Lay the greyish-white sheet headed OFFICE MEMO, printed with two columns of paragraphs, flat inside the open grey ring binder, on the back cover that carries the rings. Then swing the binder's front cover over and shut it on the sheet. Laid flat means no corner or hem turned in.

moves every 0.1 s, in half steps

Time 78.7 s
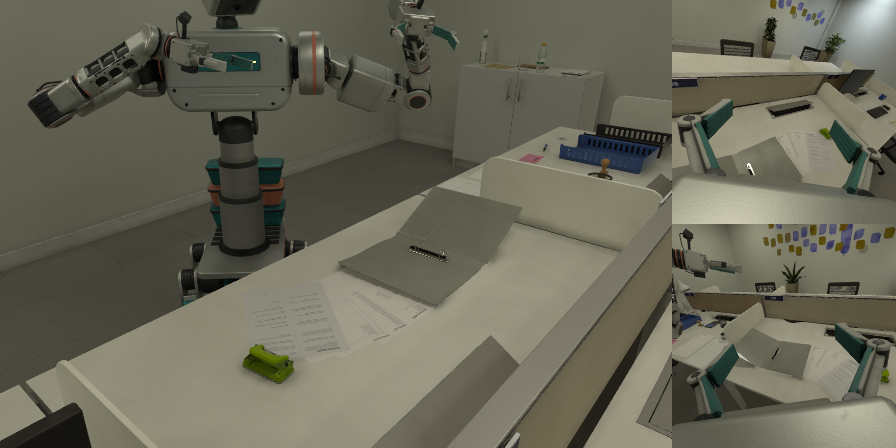C524 R439547617593521470472490405144e305576627 L564534627516532407403490480144e573585727

L500500500500500500497
R498502496500502500500 L495510493499502502500
R495504491502504501494 L488526486498506503490
R491506483503508502500 L479550468495510509500
R487508474505512504495 L469574452494514513493
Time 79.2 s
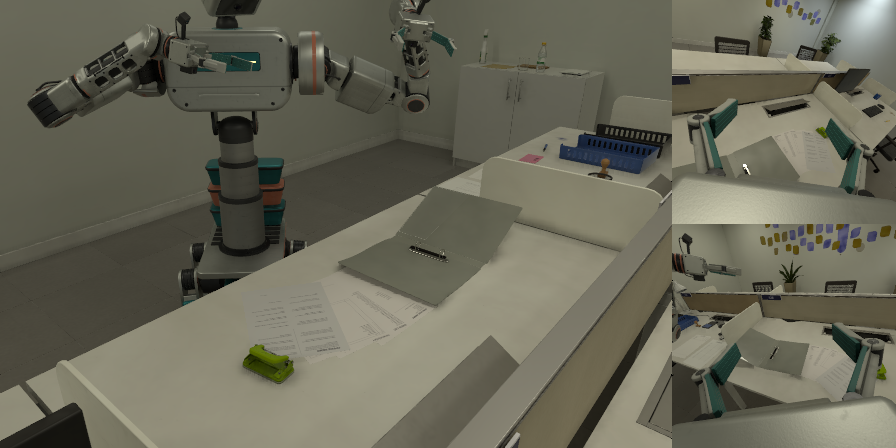C524 R438548616593521469470490405138e305576627 L563538625513532406402488483134e572588728

R482512465506516505500 L457588435493518515500
R478514457508520506495 L445592421495520516493
R473516450509522507500 L436586411495520516500
R471518446509524507494 L428578404498520516493
R469520445509526507500 L423570401500518516500
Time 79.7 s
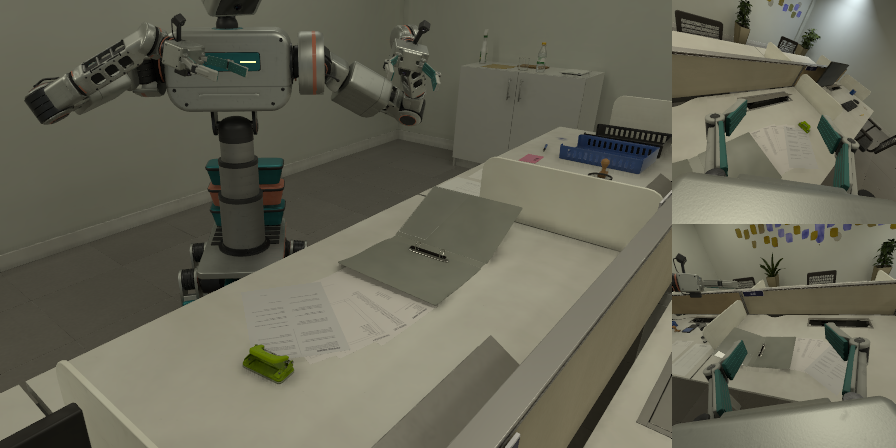C524 R433551606586528457457494410122e303574627 L551556607496529404403476497112e568599726

R469520445509526507495 L418560397504518514491
R468520444509526507500 L414550396508516512500
R467520445509526507495 L408542397513516510489
R470518454508522506500 L417532414514514508500
R479512465506518505500 L436522439513510506500
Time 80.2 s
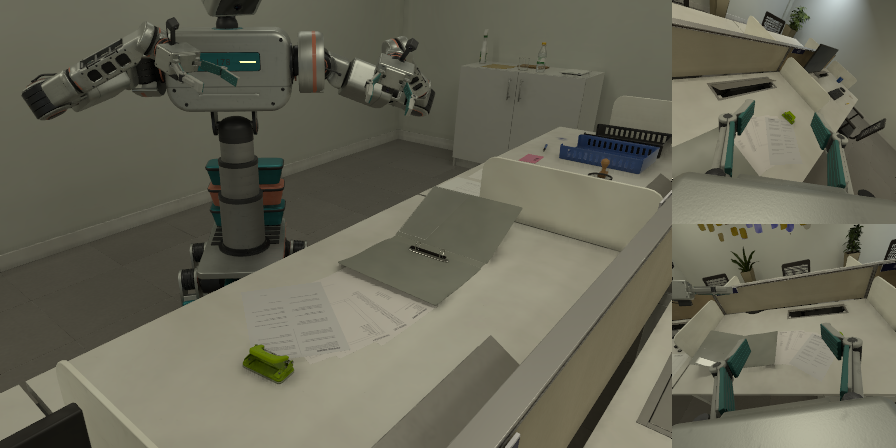C524 R427555596576535445442497418111e302571628 L533566587483535408405468505092e573588714

R485508478503512502500 L457512461510506503500e524412476
R490506484503510502500 L464506471509506502500e521406483
R491506485502508501500 L463504473507506501500e518386486
R491506485503508502500 L472506478509504502500e513404487
R491508485503508502500 L479506478509502502500e502474471
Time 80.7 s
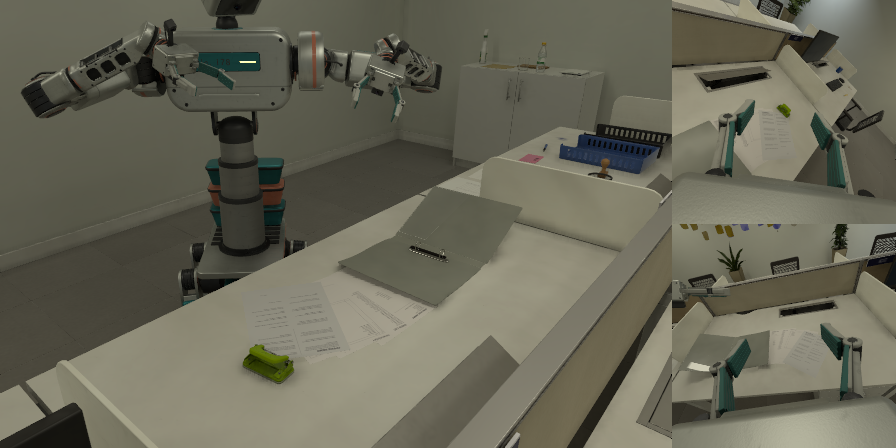C524 R425556592572537441437498422111e302569627 L526567581479540411406467507092e577569710

R490506484503508502494 L476506479512504502487e487542436
R489508481503510502500 L461504472516506500500e476572405
R486510476504512501500 L446502468518508496500e467566384
R483510476504512501500 L439500467521506496500e462546381
R481510475504512501494 L435500466522506495489e456526376
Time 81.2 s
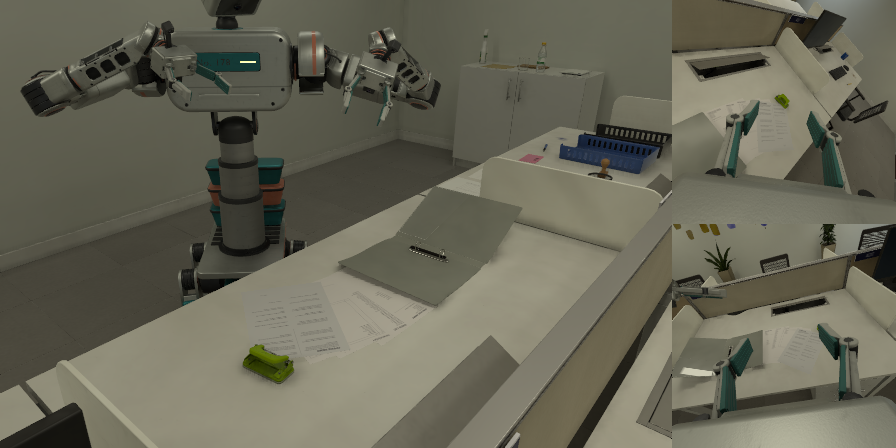C524 R422558588567539437432499427102e302568627 L517568575477551417406466506074e573578692

R478512470505516504500 L424498460528506494500e446502362
R474516462506520505495 L412498453534506489491e436476349
R471520456506524505500 L402496450539504483500
R468522454508526503495 L399496453540500478492
R466522455508526503500 L403494459540498473500
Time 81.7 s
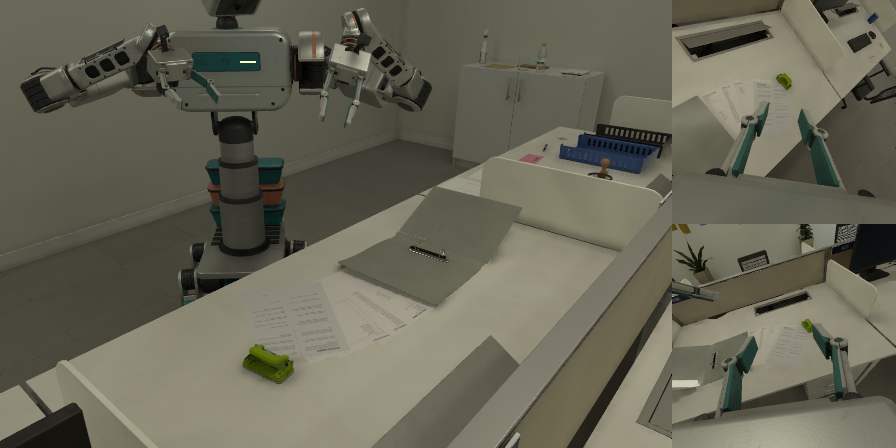C524 R417562580556544430422500438089e302566627 L499569566480572433403474501050e560573663

R468520457508526503497 L408494465539496470493e411384386
R471522462505522504500 L417494470536496467500e412374405
R476520469502520504500e501478498 L426494474532494469497e409374425
R482518478500516503500e498476499 L444496481525494471500e423394446
R488510483499512502500e494468501 L460494486517494478500
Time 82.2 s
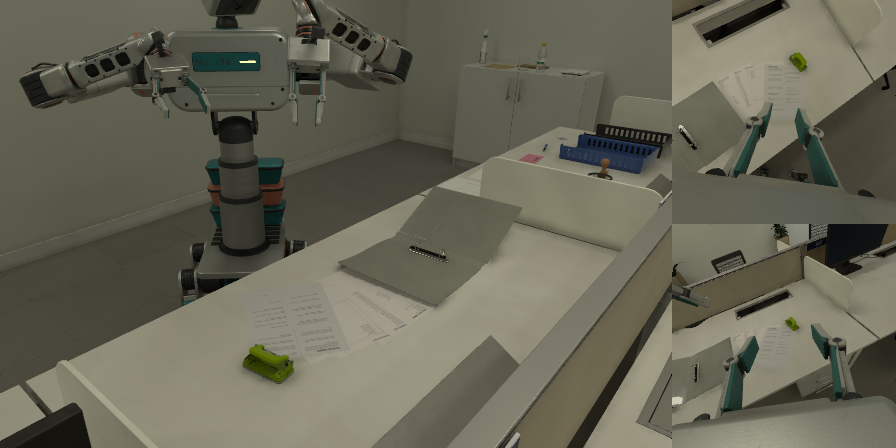C524 R412566573544547424414500450086e303563626 L484568560499588452400496494039e542550643

R493508489e496476502 L478496493511496486500
R497502495500504500500
hold
hold
hold
R500502500 L500502500
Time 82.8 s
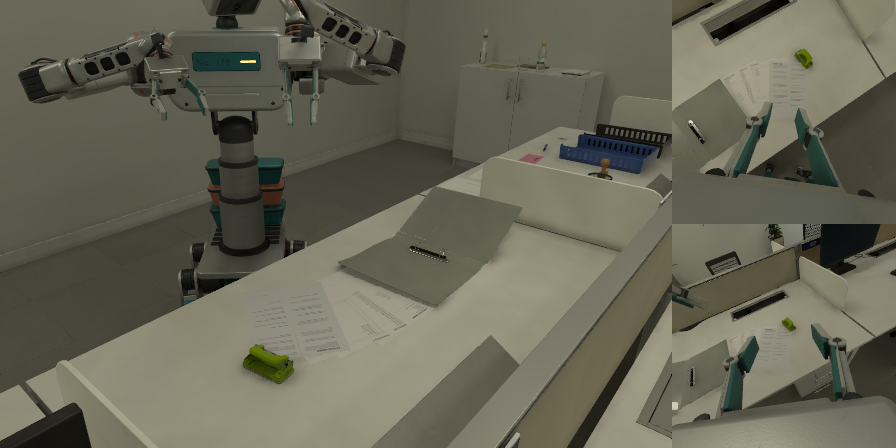C524 R411566572542547422412500452086e302559627 L482567559503589455400500493039e537543640

R500508500e501508498 L500508500e503502502
R500520500e501518498 L500518500e505508504
R500532500e501530496 L500532500e505518504
R501544498e499540494 L498544499e506530502
R501556498502500501500e502550491 L500556497e506544499
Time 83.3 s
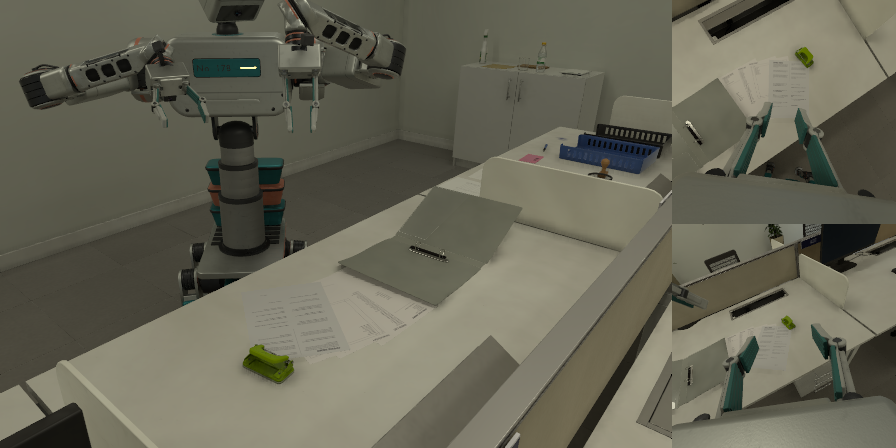C524 R411571572542547422412500452086e302564626 L482572559503589455400500493039e537546641

R501566498e497558490 L501568498502500501500e509552495
R500574497e497562490 L501574498e511558496
R500570497e496558489 L501572498e511556493
R500566497501500498500e496554486 L500566497e509554492
R501562498e498552483 L500562497503500500500e509554489
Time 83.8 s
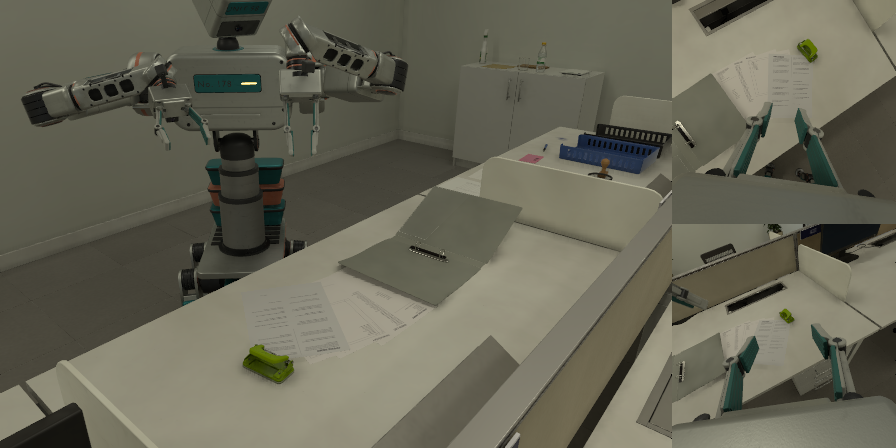C524 R411586572542548423412500452086e302575624 L482587559503589455400500493039e539557640

R501564498503500500500e498552480 L500562497e508556486
R500564497e498548480 L500566497e510558485
R500558497e497544478 L500558497e512554484
R500558500e497544475 L501558498e514556483
R500564497502500501500e497546472 L500566500502500501500e513560480
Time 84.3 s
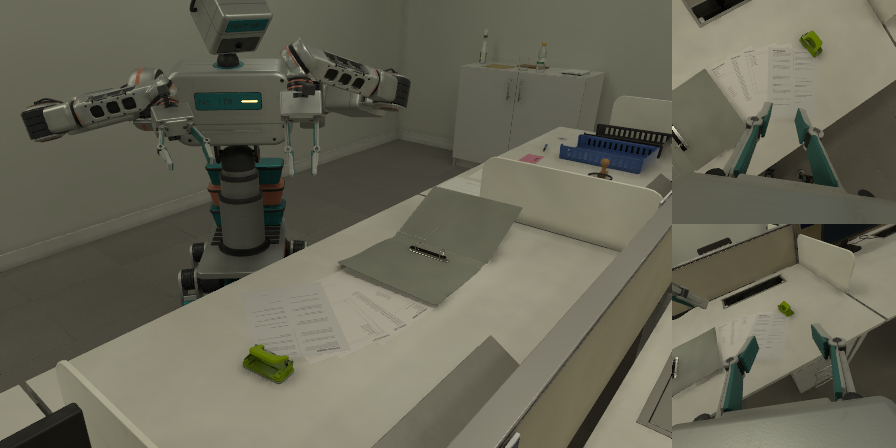C524 R411598572542548423412501452086e301585620 L482599558503590456400500493039e541568637

R500566497e498546470 L501568498e515562478
R500562497e498542470 L500564497e513560477
R501556498e498540470 L500558497e513558477
R500554500e498538470 L498556499e511556476
R501554498503500500500e499538469 L500554500503500500500e513556474
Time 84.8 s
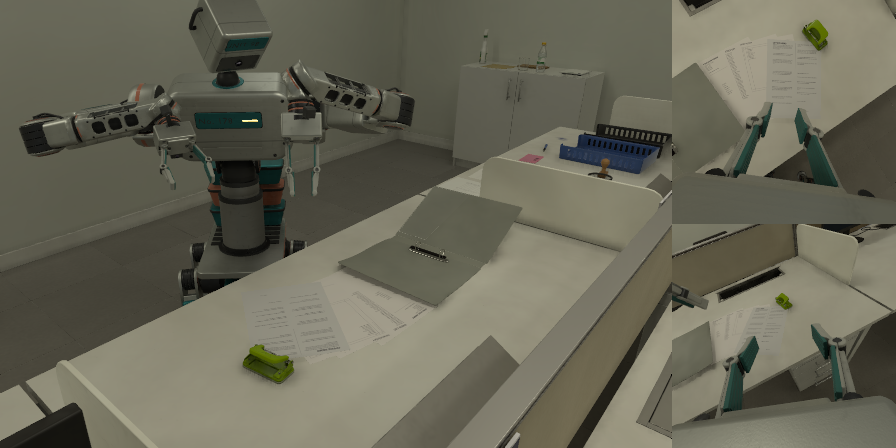C524 R411609571542549424412501452086e301594614 L482611558503590457400500493039e545580632

R501554498e500536467 L500552500e513554474
R500552500e502536466 L500552500e513554474
R500552500500500500500e502536466 L500552500e513554474
R500552500e502536466 L500552500e514556476
R500548500e505536465 L500548500e514554476
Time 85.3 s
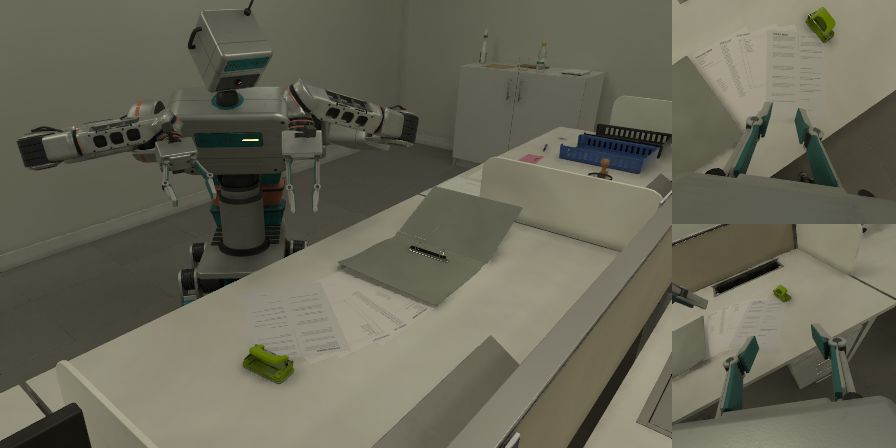C524 R411621571542550424412501452086e301601607 L482623558503591458400500493039e547592627

R500546503e505534465 L500546503498500499500e514552476
R500546503e506534464 L500546503e514552476
R500548503497500500500e507536462 L500546503e514554476
R499544502e509536463 L499542502e513552474
R500536503e510532465 L500534503497500500500e510548477
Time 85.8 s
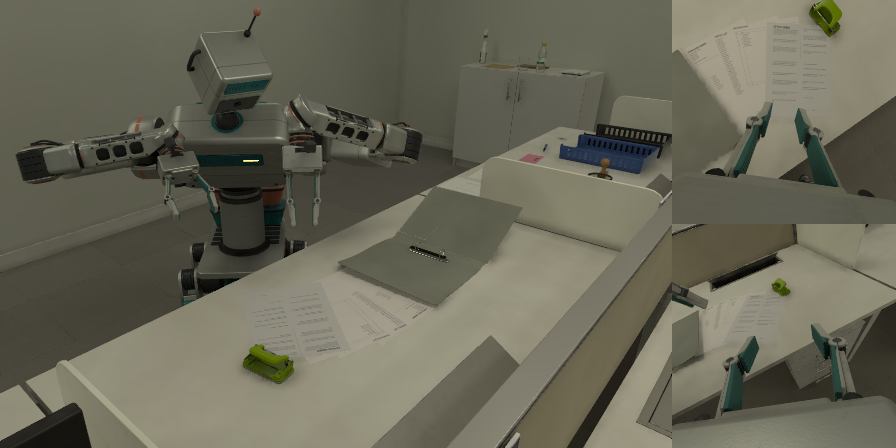C524 R411630571542549424412501452086e302608600 L482632559503590457400500493039e550602622

R500524503497500500500e511524470 L500524503e509538482
R501514506497500500500e509514479 L499514504497500500500e507524488
R499504504497500500500 L499502504497500500500
R499498504497500500500
L500498503
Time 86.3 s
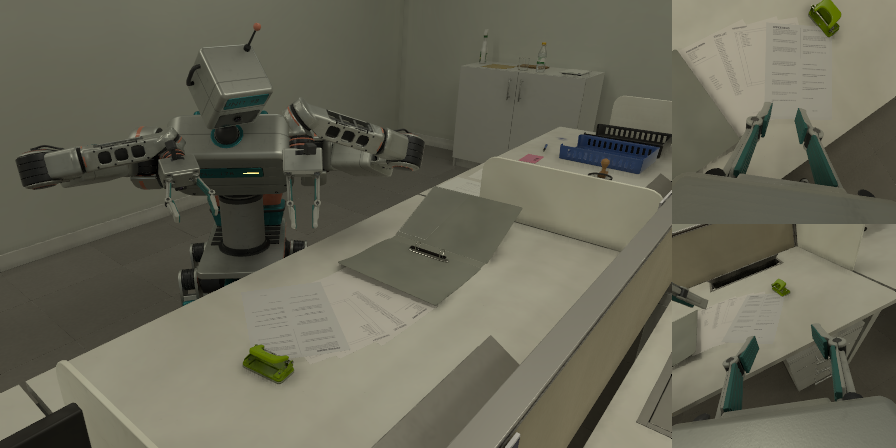C524 R411632572542547423412500452086e304611596 L482633559503589454400500493039e551607620

hold
hold
hold
hold
R508508481500498500500 L499506489
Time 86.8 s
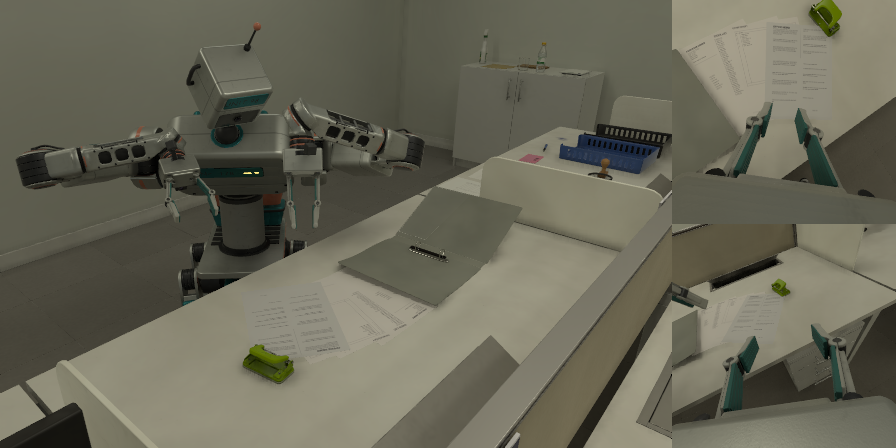C524 R411632572542547423412500452086e304611596 L482633560503589454400500493039e551607620

R517518460500494500500 L499510476501498498500
R529530428503490500500 L499518456503496500500
R540536404503486500500 L499522440503494500497
R548542388502484501500e506570489 L498526425504494501500
R551544377500482500500e512570489 L499530415504492501496
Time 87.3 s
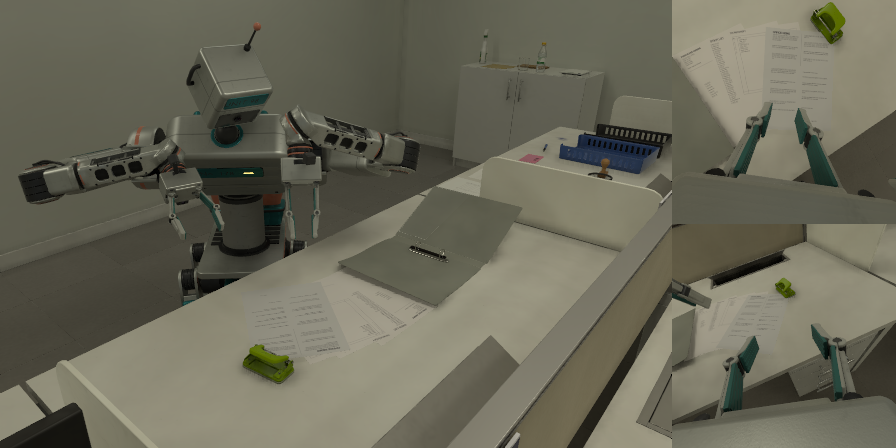C524 R418638556548548427416500445086e304621594 L481637549504590457401500490036e548608617

R552546373500482500500e520566488 L499532408504492501500
R552548370501482498500e526564487 L499534405503490500500
R555546370500480500500e535558485 L499534405502490501500
R553546371498480499500e544550484 L497534403502490501497
R553546371498480499500 L497534403502492501500
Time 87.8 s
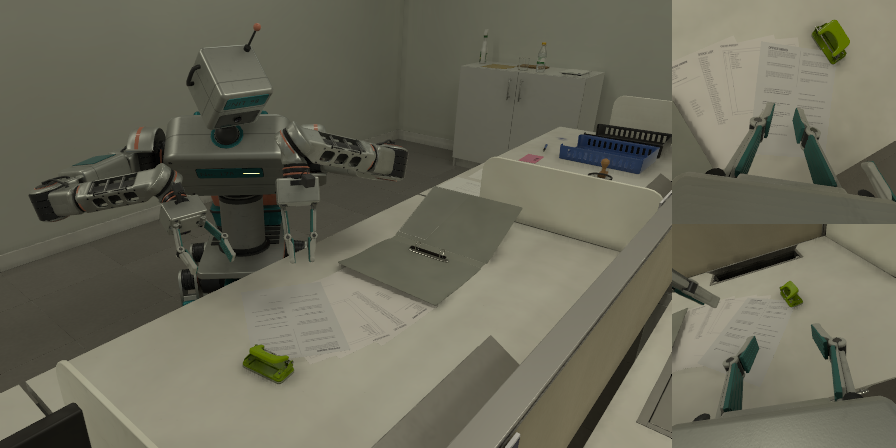C524 R429647530557550434424500435086e311632591 L481643530506592460401500483032e538611609

R553546371500482497500 L499534402503492500500
R553546371501482498500 L499532405503492500500
R553546371500482500500 L498532406503490500497
R551544375500482500500 L497530413
R549540383498484499500 L498526422500492500500
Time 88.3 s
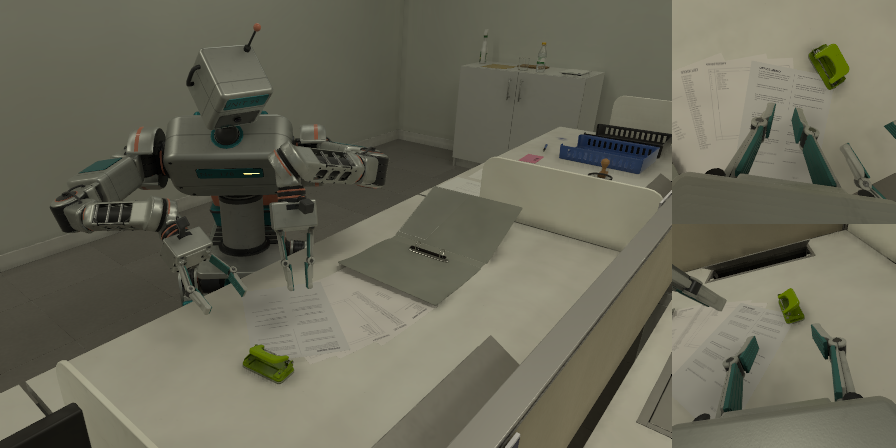C524 R440657505564551443433500425086e326638587 L481649511509593464403500478029e525613601

R541532403498486499500 L499520440500494500500
R533524426498490499500 L499516456
R518516455 L500510474
hold
hold
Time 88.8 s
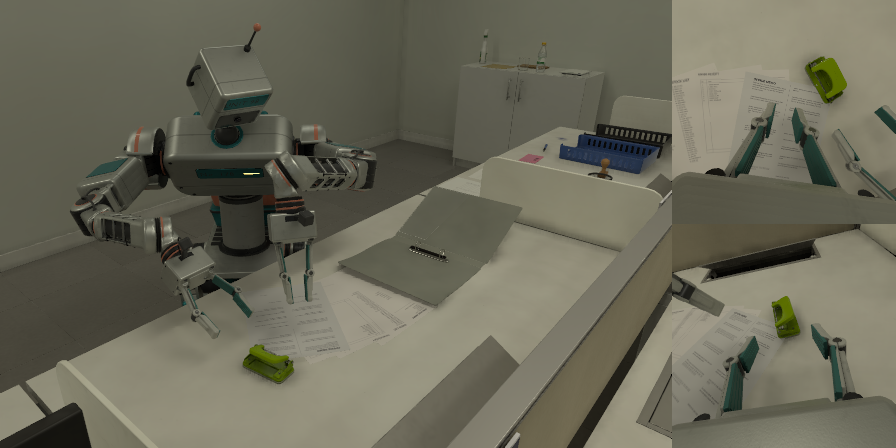C524 R445661493568550447438500422086e339639585 L481652504509593464403500475029e516613597

hold
R501500498 L500502500
hold
hold
R508506493 L501512493
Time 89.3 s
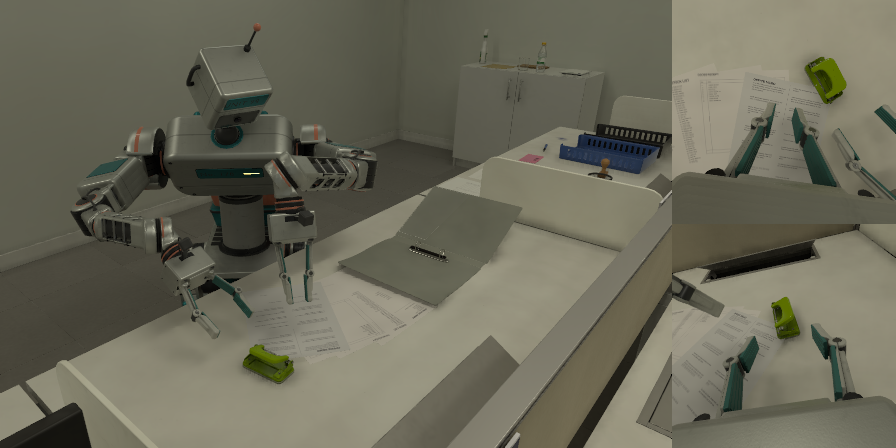C524 R445661493568550446438500422086e340639585 L481652504509593464403500476029e516614597

R517514485498502499500 L503528487
R528528474498502496500 L504552475
R536538465495504493500 L506570467
R542540460495504493500 L507578462
R544540461495506493500 L507580462e475534490
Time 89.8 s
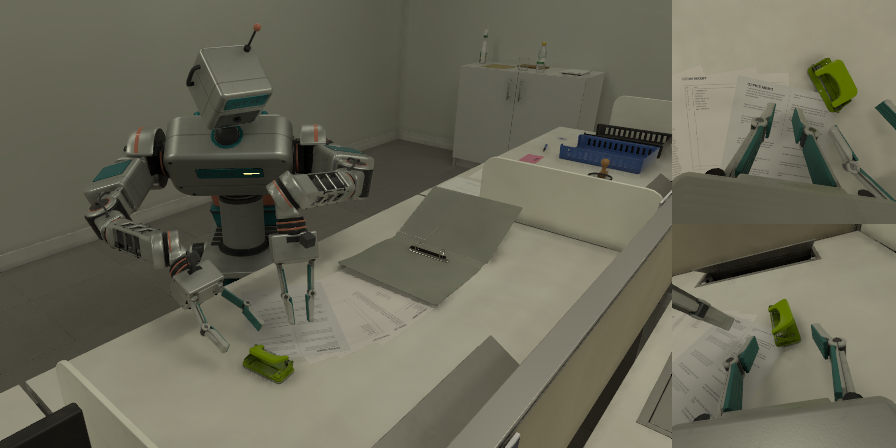C524 R450666488568547445437501422086e348642586 L482662499509593464403500475029e513619596

R537532466494504495500 L506568467e478526493
R528526474495504496500 L504550475
R515518484 L501530486
R509510492
hold
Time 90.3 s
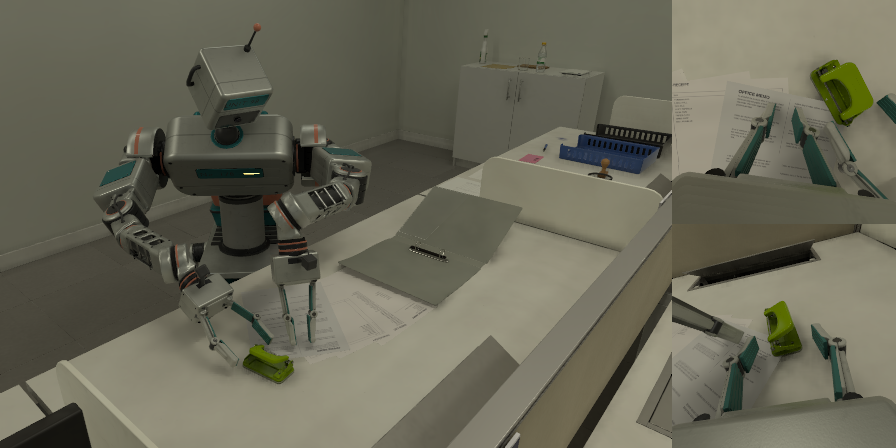C524 R456671483568544442435500424086e359645587 L482672494509593464403500475029e510623594

hold
hold
hold
hold
L500500500
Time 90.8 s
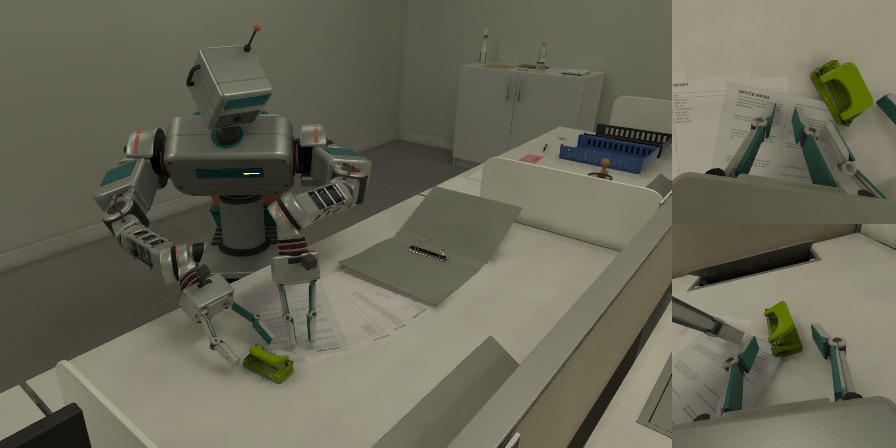C524 R456671483568544442435500424086e359645587 L482672494509593464403500475029e510623594

L500504500
L500510500
L500514500
L500516500
L500516500
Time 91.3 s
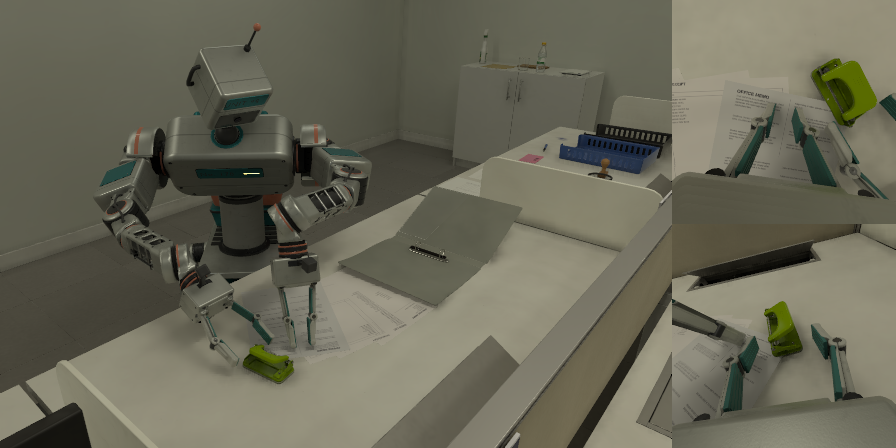C524 R456671483568544442435500424086e359645587 L482674494509593464403500475029e510624594

L500516500
L500516500
L500500500
hold
hold
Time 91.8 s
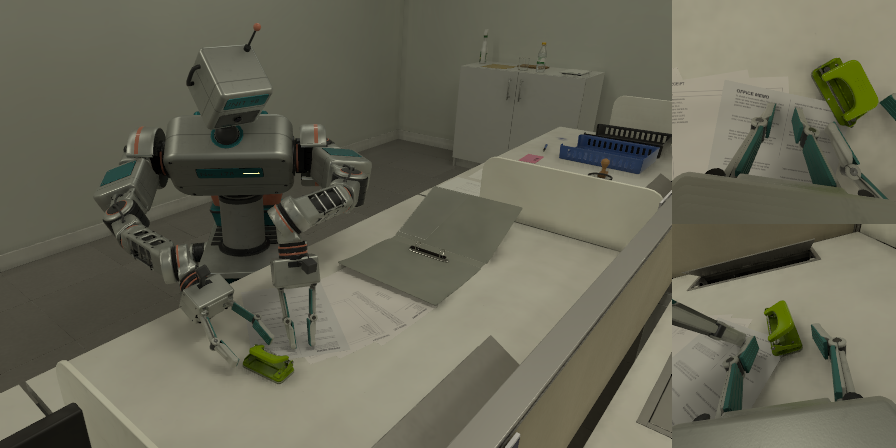C524 R456671483568544442435500424086e359645587 L482674494509593464403500475029e510624595

hold
hold
hold
R502506497 L500508500
R505512497 L500514500
R508520493 L500520500
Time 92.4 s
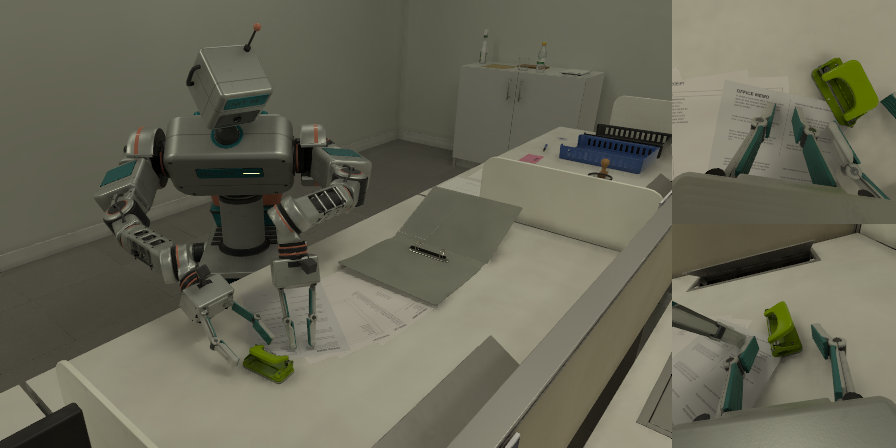C524 R456671483568544442435500424086e360645588 L482674494509593464403500475029e510624595

R508522493 L500526500
R505518494 L500528500
hold
hold
R502500494500500500460
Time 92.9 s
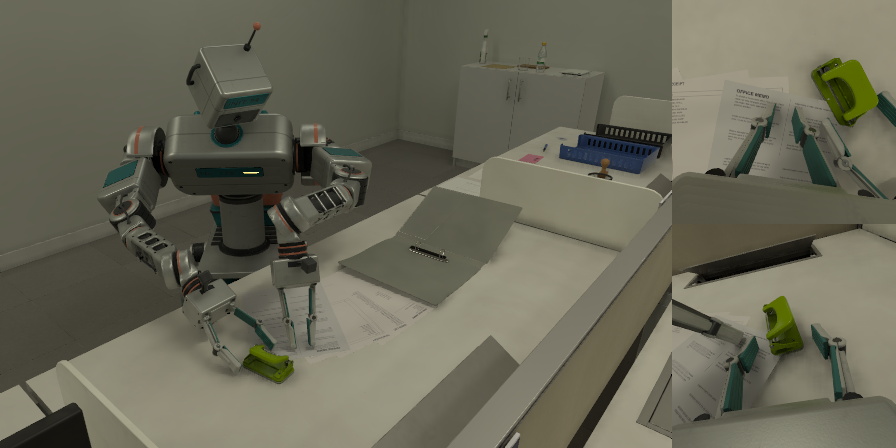C524 R457674482568544442435500424086e363646589 L482674495510592463403500476029e510625595

R502498494500500500460
R502496494500500500460
R501496496500500500460
R501498496500500500460
R501498496500500500490
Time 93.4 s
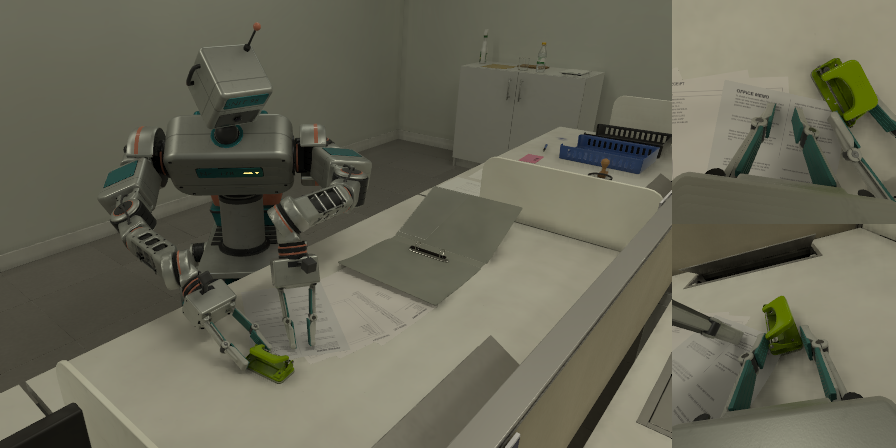C524 R457674482568544442435501424053e364646588 L482674495510592463403500476029e511625595

R501498496500500500490
R501498496500500500490
hold
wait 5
R501500493
hold
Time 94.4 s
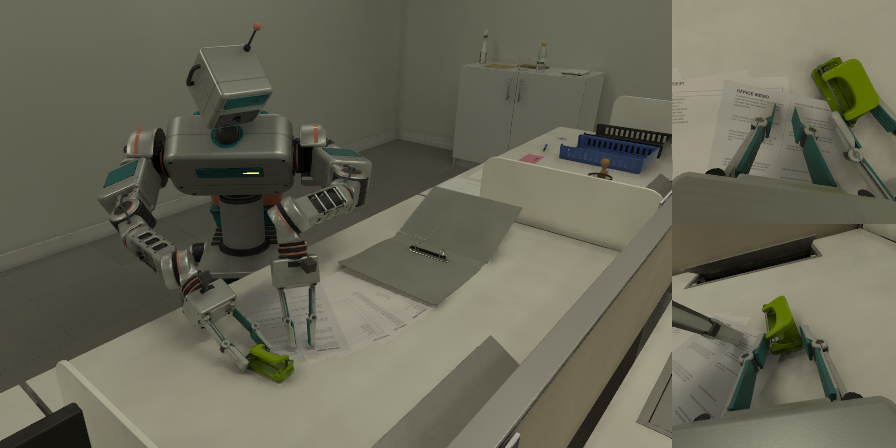C524 R457674482568544442435500424053e364645588 L482674495510592463403500475029e511625595

hold
hold
hold
R490502490
R478502485
R468502480
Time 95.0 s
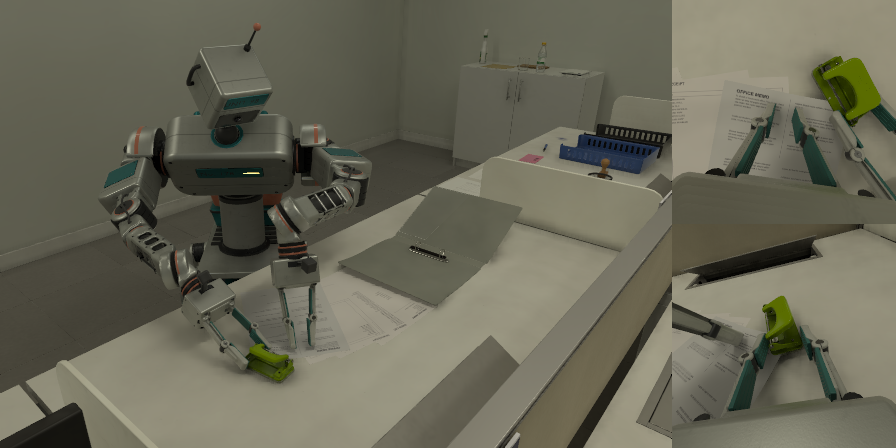C524 R457673482569544443436501423053e364645588 L482674494509592463403500475029e511625595

R459504475
R453504473
R446504468 L509528502
R444504468
R439506464
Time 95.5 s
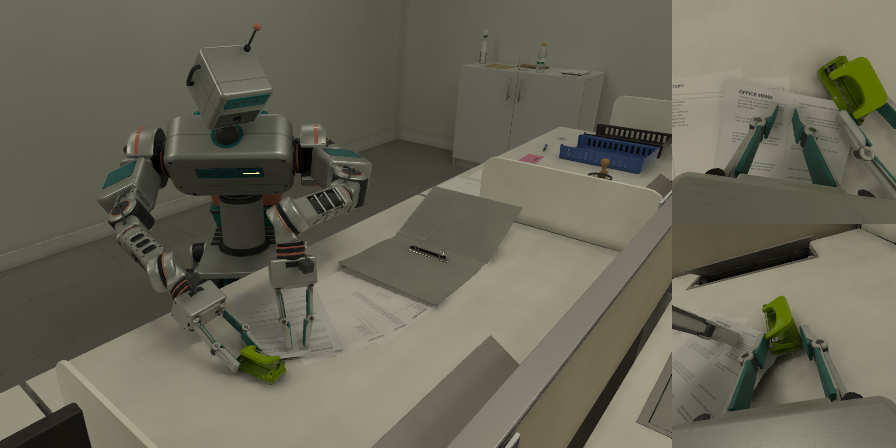C524 R452673480570544444437502422053e362645588 L480674494507592462403498477029e510625594

R439506464
R441506466
R446506468 L522526505507498495497
hold
hold
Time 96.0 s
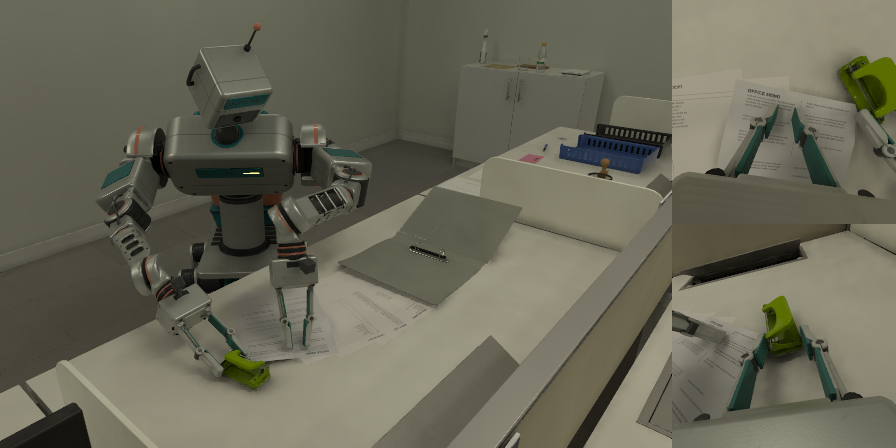C524 R445673476570544444437502423053e360644588 L480674494507592462403497477028e511625595

hold
R480506487498504503500
hold
hold
hold
L516532502
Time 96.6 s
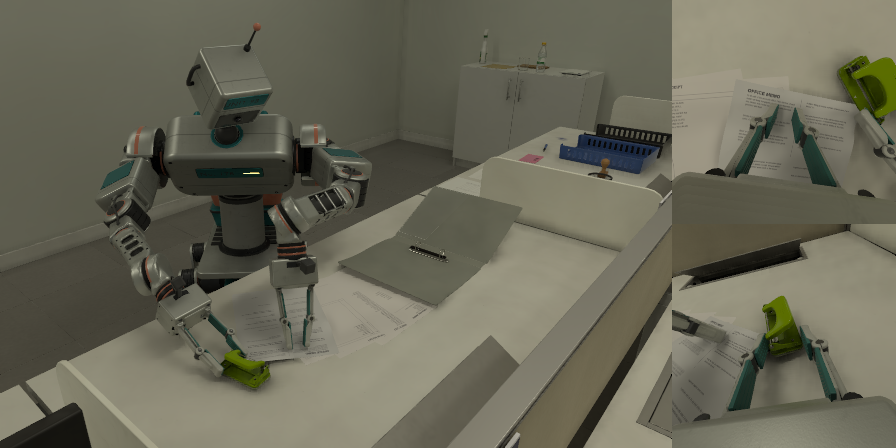C524 R445673476570544443436502423053e360645588 L480674494507592462403497477028e511625595

L516538502
R474506484
R466506481
R456508478 L516538502505498494500
R450506476
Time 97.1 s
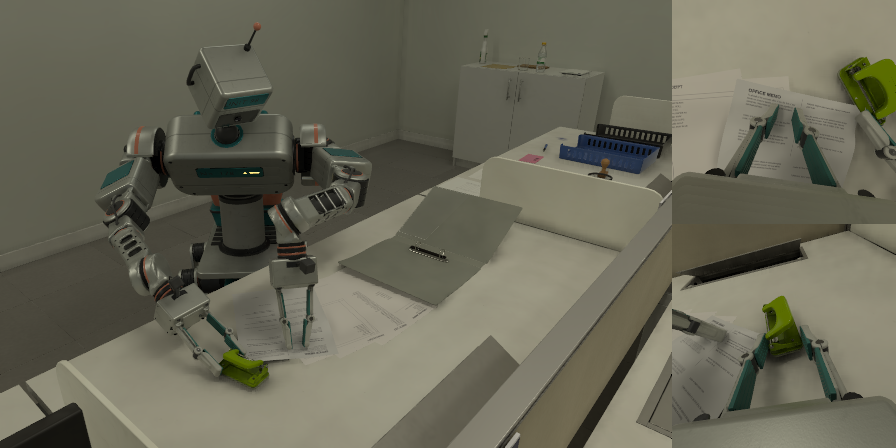C524 R444673477570544444437502423053e359645588 L480674494506592461403497477028e511625595

R446506472 L518538504
R444504471
R448504472
hold
hold
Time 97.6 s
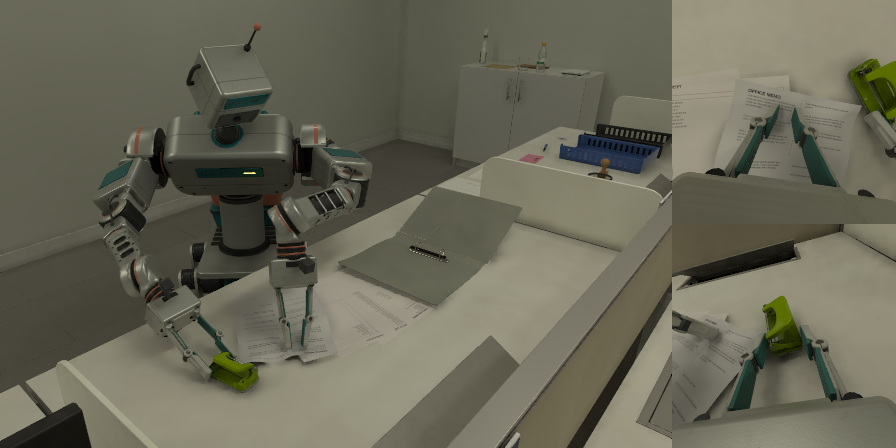C524 R437673473568544442435500424053e357645587 L481674494507592461403497476027e511626595

hold
hold
hold
R501502496
hold
R501502496
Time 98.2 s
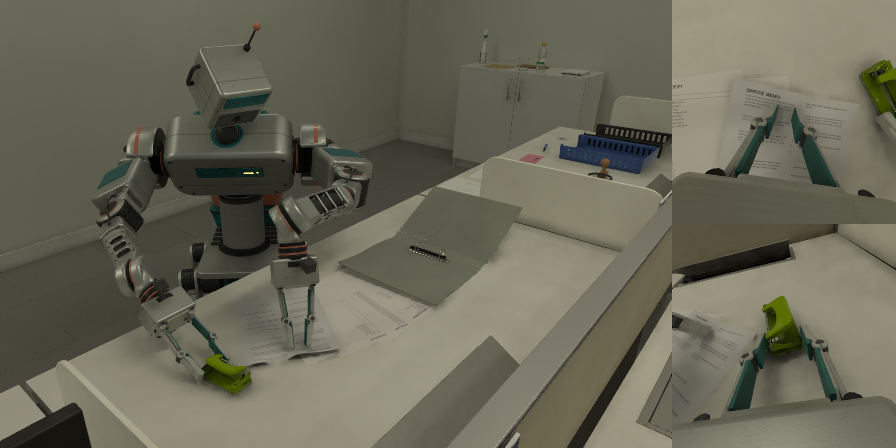C524 R437673473568544442435500424053e355645587 L481674494507592462403498476028e512625595

L510536500
L510524500
L509508502
L509494502
L506480502
L498462503
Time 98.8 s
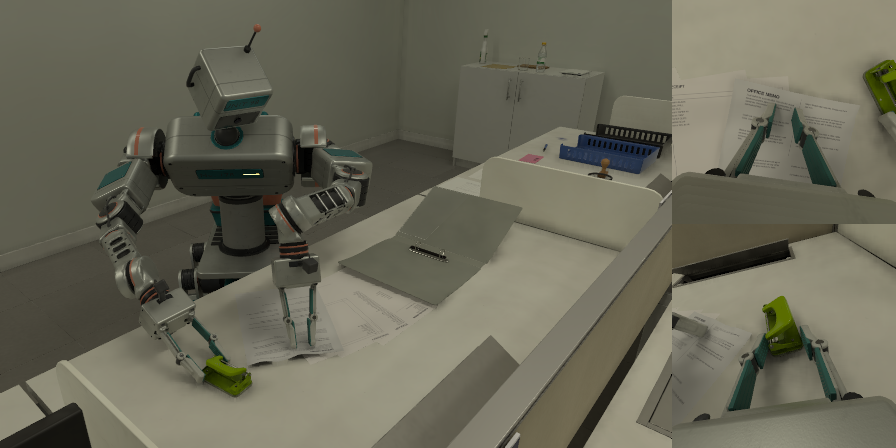C524 R437674473568544442435500424053e355645587 L482673494509593464403500476029e511624594

L484450510
L455462531
L429486548
L434500545
L459504529
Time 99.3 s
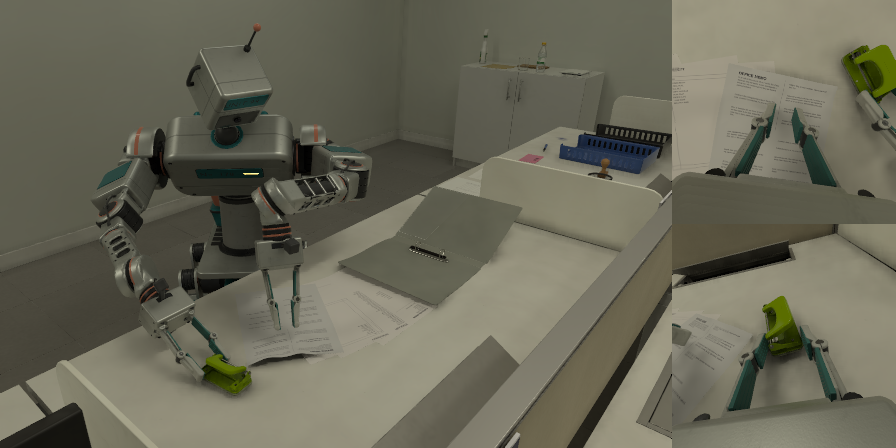C524 R437673473568544442435500424053e355645587 L473666501510592463403500476028e511619595

hold
hold
L499510502502500501500
hold
hold
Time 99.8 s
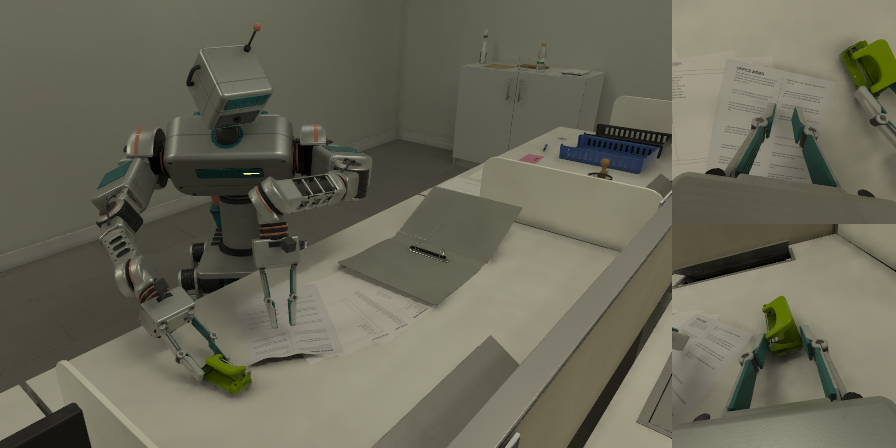C524 R437673473568544442435500424053e355645587 L472666502509593463403500476029e511619595

hold
hold
R500498500 L487500510500500500500
L471500520
L446500539
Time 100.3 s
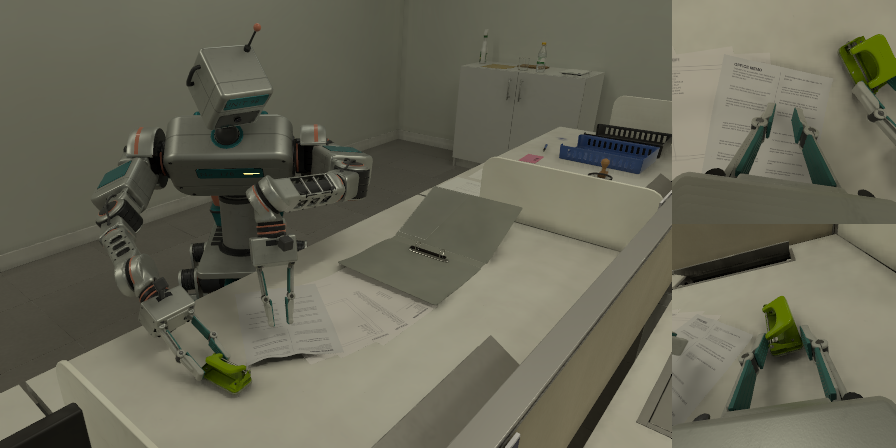C524 R437672473568544442435500424053e355644587 L469665503509593463403500476028e511619595

L429508551500498500500
L422518556
L428526552
L447536537
L471542520
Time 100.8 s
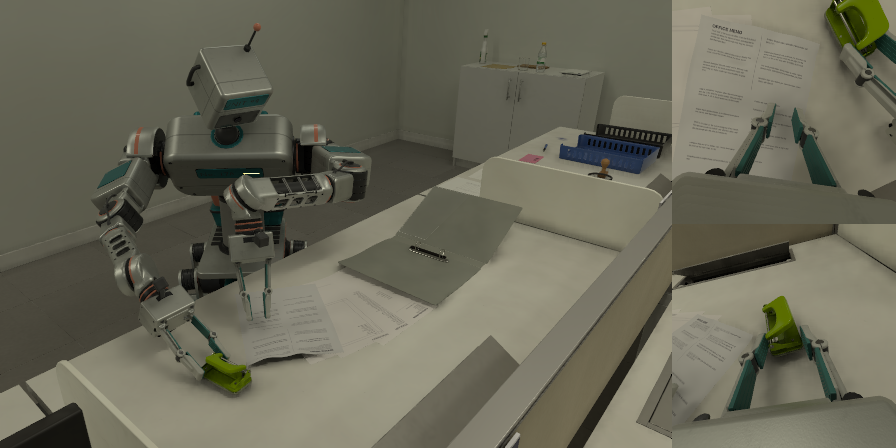C524 R437672473568544442435500424053e355644587 L456669513510592463403500475028e510620595

L489540507
L499532502
L500524500502500501500
L500520500
L500516500
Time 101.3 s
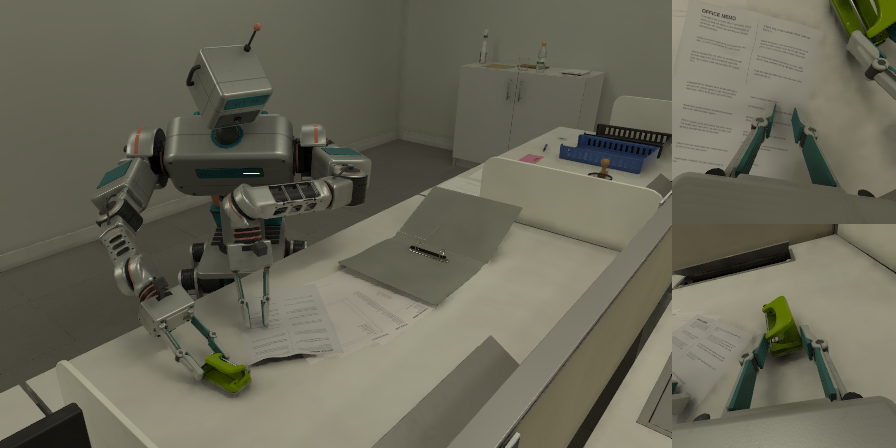C524 R437672473568544442435500424053e355644587 L455674513509593463403500475029e510623595

hold
hold
L500514500502500501490
L500514500502500501490
L500514500502500501490
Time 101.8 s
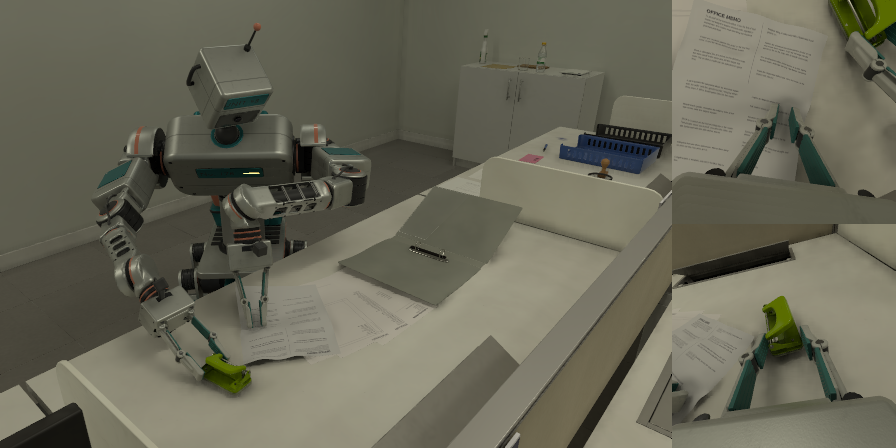C524 R437673473568544442435500424053e355644587 L455674513509593463403500475019e510624595

L500512500502500501491
L500512500500500500491
L502512501501500498495
L502512501501500498495
hold
